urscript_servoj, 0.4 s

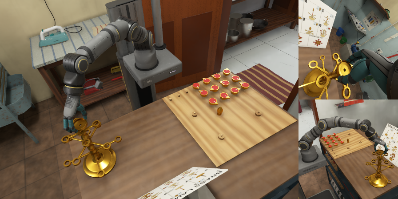R joints 35 43 -26 50 20 54 -4, 477 -451 288, -1 0 -100, 62 -78 -1, 47, tips 13 9 104, 18 69 105, 4 70 105. Torso joints 592. Base. Camera 1013 -363 830, -66 24 -71, 44 89 -12
servoj([0.6137, 0.7508, -0.4555, 0.8706, 0.3436, 0.9343, -0.0727])
rq_move(106)
set_thumb([0.013, 0.009, 0.104])
set_index([0.018, 0.069, 0.105])
set_middle([0.004, 0.070, 0.105])
set_torso([0.592])
set_base([0.000, 0.000, 0.0000])

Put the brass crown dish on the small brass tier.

servoj([0.6361, 0.7720, -0.4529, 0.8453, 0.3514, 0.9340, -0.0758])
rq_move(152)
set_thumb([0.013, 0.023, 0.103])
set_index([0.018, 0.060, 0.104])
set_middle([0.004, 0.063, 0.104])
